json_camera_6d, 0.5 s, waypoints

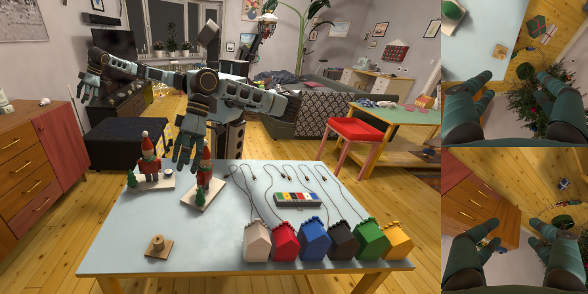R -669 -235 968, -44 88 20, 71 48 -52, 46, tips 19 -31 131, 19 31 131, -19 31 131, -19 -32 131. L -100 43 535, -26 96 7, 36 16 -92, 70, tips 18 43 131, 19 -43 131, -19 -43 131, -19 43 131. Base. Camera 607, 5 -87 -49
{"right": {"position": [-0.669, -0.235, 0.968], "rotation": [0.551, 0.083, 0.830, 0.711, 0.475, -0.519], "gripper": 0.046, "thumb": [0.019, -0.031, 0.131], "index": [0.019, 0.031, 0.131], "middle": [-0.019, 0.031, 0.131], "ring": [-0.019, -0.032, 0.131]}, "left": {"position": [-0.100, 0.043, 0.535], "rotation": [0.895, 0.212, 0.393, 0.364, 0.161, -0.917], "gripper": 0.070, "thumb": [0.018, 0.043, 0.131], "index": [0.019, -0.043, 0.131], "middle": [-0.019, -0.043, 0.131], "ring": [-0.019, 0.043, 0.131]}, "base": [0.000, 0.000, 0.000]}

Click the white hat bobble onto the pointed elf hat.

{"done": true}
